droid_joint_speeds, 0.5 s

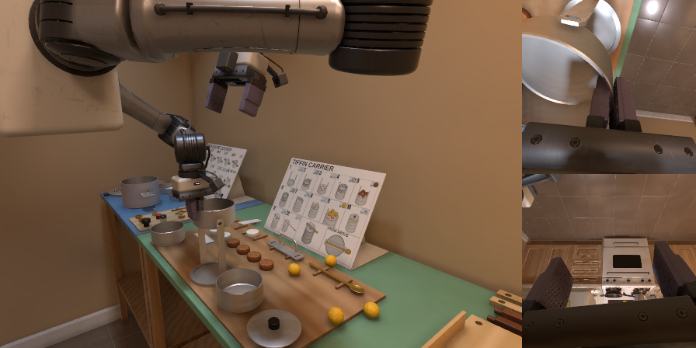R joints 79 52 -68 140 117 -104 81, 277 -196 1332, -36 0 -93, 18 -98 -7, 94. L joints 57 17 -101 123 53 -91 20, 264 -3 1061, 0 0 -100, -100 -2 0, 6. Torso joints 674. Base. Camera -31 -741 1331, 55 81 -21, 82 -57 -3

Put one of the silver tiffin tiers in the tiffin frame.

[0.00, 0.00, 0.00, 0.00, 0.00, 0.00, 0.00, 0.00, -0.26, -0.04, -0.25, -0.45, -0.34, 0.37, -0.13, 1.00, 0.000, 0.000, 0.000, 0.000]
